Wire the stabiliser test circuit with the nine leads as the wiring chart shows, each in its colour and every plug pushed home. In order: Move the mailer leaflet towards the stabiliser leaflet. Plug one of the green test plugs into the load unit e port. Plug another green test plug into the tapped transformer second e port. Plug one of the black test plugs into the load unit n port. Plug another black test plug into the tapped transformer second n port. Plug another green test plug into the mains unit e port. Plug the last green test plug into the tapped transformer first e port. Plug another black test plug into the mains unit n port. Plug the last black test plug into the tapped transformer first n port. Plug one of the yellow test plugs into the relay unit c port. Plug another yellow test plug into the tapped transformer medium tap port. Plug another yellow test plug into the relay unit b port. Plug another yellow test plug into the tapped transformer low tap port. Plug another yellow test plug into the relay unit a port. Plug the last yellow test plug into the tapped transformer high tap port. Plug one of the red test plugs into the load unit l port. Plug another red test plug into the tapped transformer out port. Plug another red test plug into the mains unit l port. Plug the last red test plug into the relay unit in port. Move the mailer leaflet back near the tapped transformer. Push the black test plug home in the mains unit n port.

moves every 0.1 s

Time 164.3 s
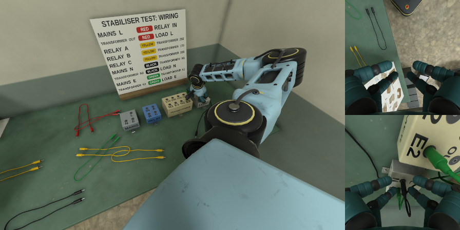C550 R538635395519593531432490572033t519476609i519524609m481518630r481482630e576548330 L370570212500600500518500402032t519524609i519476609m481483631r481516631e409528148 E443550

hold
hold
hold
hold
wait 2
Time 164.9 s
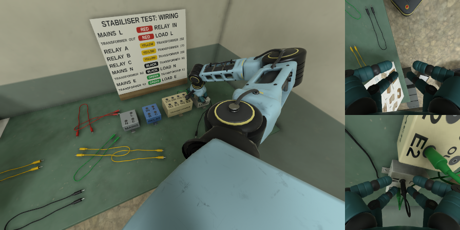C550 R538635395519593531432490572033t519476609i519524609m481517631r481483631e576548329 L370570212500600500518500402032t519524609i519476609m481483631r481516631e409528147 E443550

R500500498
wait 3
R500493501496500497500
R499487502492500494500
R499487502492500494500
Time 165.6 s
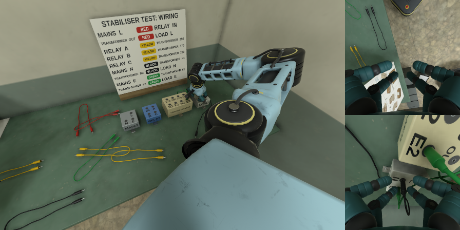C550 R538634395521593529432493573033t519476609i519524609m481517631r481483631e575548330 L370570212500600500518500402032t519524609i519476609m481483631r481516631e409528148 E443550

hold
hold
hold
hold
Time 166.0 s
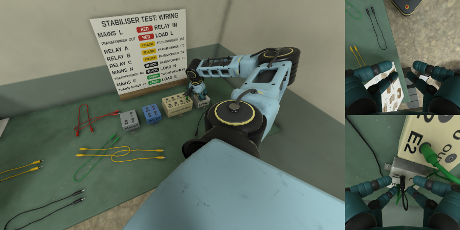C550 R538632395525594523431500573033t519476609i519524609m481517631r481483631e573549332 L370570212500600500518500402032t519524609i519476609m481483631r481516631e409528147 E443550

hold
Rm500492500r500507500
Rm500483493r500517493
Rm500483493r500517493
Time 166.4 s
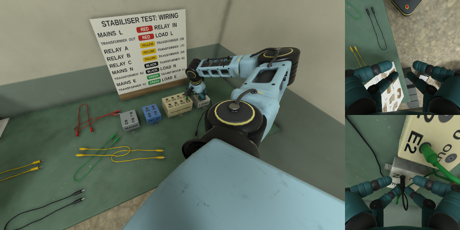C550 R538632395525594523431500573033t519476609i519524609m481511630r481488631e573549332 L370570212500600500518500402032t519524609i519476609m481483631r481516631e409528147 E443550

Rm500483492r500517492
Rm500484491r500516491
hold
hold
Rr500516492
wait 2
R501502499
R501505499
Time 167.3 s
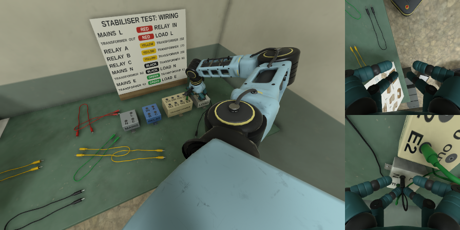C550 R538632395525594523431500573033t519476609i519524609m481508628r481491629e573549332 L370570212500600500518500402032t519524609i519476609m481483631r481516631e409528147 E443550

R501508499
R501510499
R500511499
R500513499
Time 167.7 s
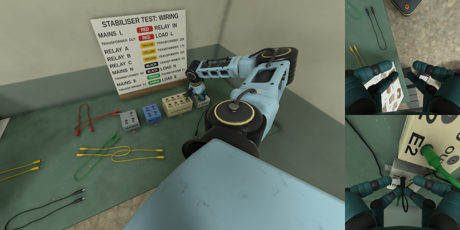C550 R538633396525594524431500573033t519476609i519524609m481509628r481491629e573549333 L370570212500600500518500402032t519524609i519476609m481483631r481516631e409528148 E443550

R501513499
R502514499
hold
R503514500
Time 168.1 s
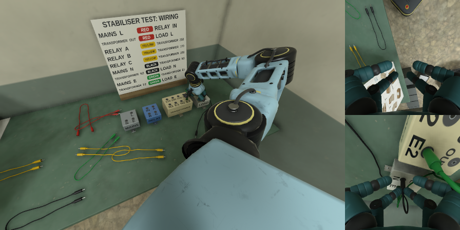C550 R538634396526593525431499573033t519476609i519524609m481509627r481492628e572549334 L370571212500600500518500402032t519524609i519476609m481483631r481516631e409528149 E443550

R502514501
R502514503
R501513503
R501512503
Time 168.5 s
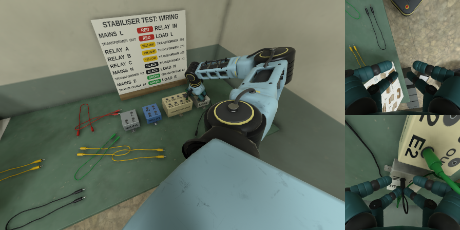C550 R538634397526593525432499573033t519476609i519524609m481509627r481492627e572549335 L370571213500600500518500402032t519524609i519476609m481483631r481516631e409528150 E443550

R502508502
R502505501
R502504501
hold
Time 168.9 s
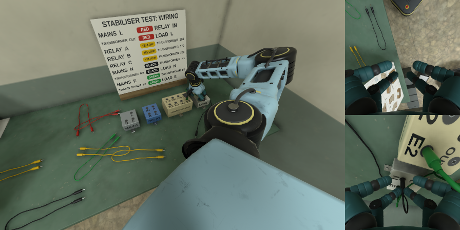C550 R538633396526593525432500573033t519476609i519524609m481509627r481492628e572549334 L370570212500600500518500402032t519524609i519476609m481483631r481516631e409528149 E443550

R502505500
hold
hold
Rm500508499r500492499
Rm500507498r500493498
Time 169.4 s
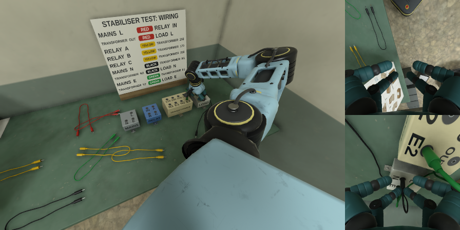C550 R538633396526594524431500573033t519476609i519524609m481509627r481491628e572549333 L370570212500600500518500402032t519524609i519476609m481483631r481516631e409528148 E443550

Rm500507498r500493498
Rm500507498r500492498
Rm500506501r500494501
Rm500501503r500498503
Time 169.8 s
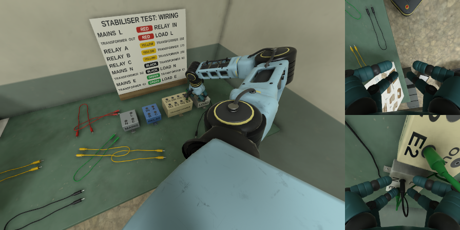C550 R538635395525594523431500573033t519476609i519524609m481517625r481482625e572549332 L370570212500600500518500402032t519524609i519476609m481483631r481516631e409528147 E443550

Rm500496503r500504503
Rr500504502
Rm500498503r500502503
Rm500501503r500499503
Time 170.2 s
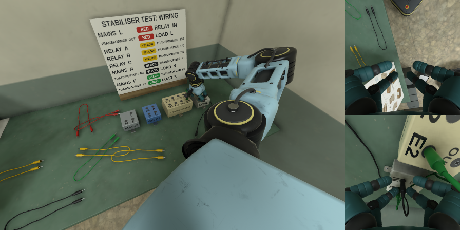C550 R538635395525594523431500573033t519476609i519524609m481515628r481485629e572549333 L370570212500600500518500402032t519524609i519476609m481483631r481516631e409528147 E443550

Rm500502503
hold
hold
R500494499
R500489499500501500500
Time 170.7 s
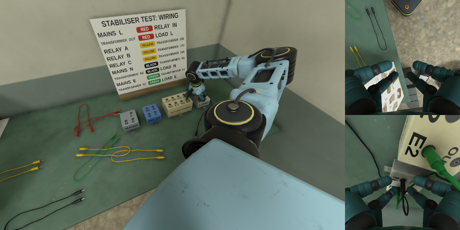C550 R538634395525594523431500573033t519476609i519524609m481516631r481483631e572549333 L370570212500600500518500402032t519524609i519476609m481483631r481516631e409528147 E443550

R500489499
hold
hold
hold
hold
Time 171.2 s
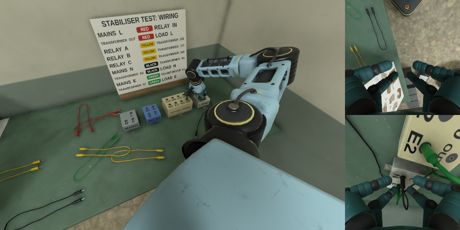C550 R538632395525594523432500573033t519476609i519524609m481517631r481483631e573549332 L370570212500600500518500402032t519524609i519476609m481483631r481516631e409528147 E443550

Rm500492500r500507500
Rm500483493r500517493
Rm500483493r500517493
Rm500483492r500517492
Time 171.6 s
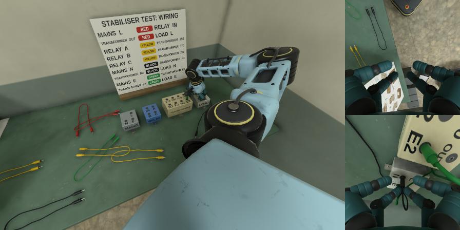C550 R538632395525594523432500573033t519476609i519524609m481509629r481491629e573549332 L370570212500600500518500402032t519524609i519476609m481483631r481516631e409528147 E443550

Rm500484491r500516491
hold
hold
Rr500516492
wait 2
R500502498
R500504498
R500507498
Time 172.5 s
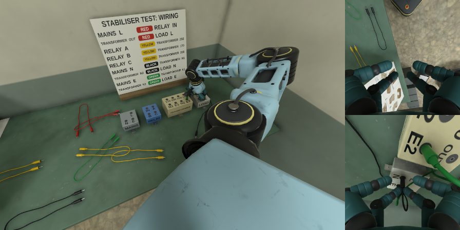C550 R538632395525594523432500573033t519476609i519524609m481508629r481491629e573549332 L370570212500600500518500402032t519524609i519476609m481483631r481516631e409528148 E443550

R500509499
R501511499
R501512499
R501513499
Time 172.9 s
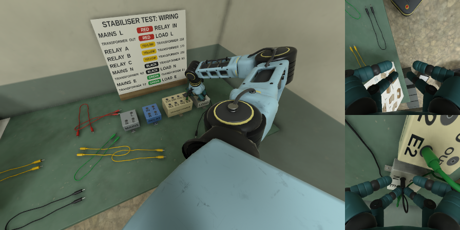C550 R538633396526593524432500573033t519476609i519524609m481509628r481492628e572549334 L370571212500600500518500402032t519524609i519476609m481483631r481516631e409528149 E443550

R502514499
R503515499
hold
R502514501
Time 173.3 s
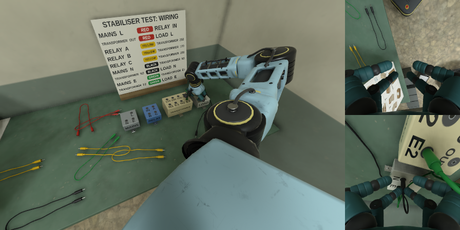C550 R538634396526593525432499573033t519476609i519524609m481510627r481493627e572549335 L370571213500600500518500402032t519524609i519476609m481483631r481516631e409528149 E443550

R502514502
R501514503
R501513502
R502509502
R502505501e503503499
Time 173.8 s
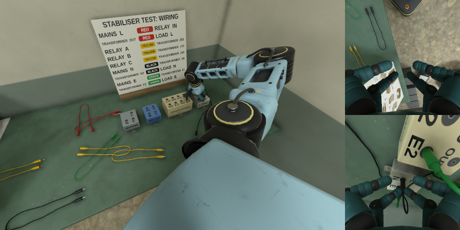C550 R538634397526593525432499573033t519476609i519524609m481509627r481492627e572549335 L370571213500600500518500402032t519524609i519476609m481483631r481516631e409528150 E443550

hold
hold
R502505500
hold
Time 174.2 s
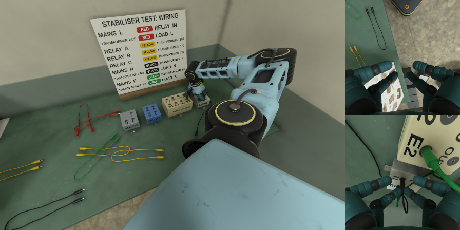C550 R538633396526593524432500573033t519476609i519524609m481509627r481492628e572550333 L370570212500600500518500402032t519524609i519476609m481483631r481516631e409528148 E443550

R502506500
hold
hold
R502508500
R501511500
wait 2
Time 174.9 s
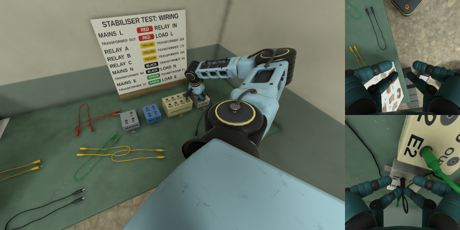C550 R538633396526593524432500573033t519476609i519524609m481509627r481492628e572550334 L370570212500600500518500402032t519524609i519476609m481483631r481516631e409528149 E443550

hold
R502510500
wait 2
R502512500
R502514500
hold
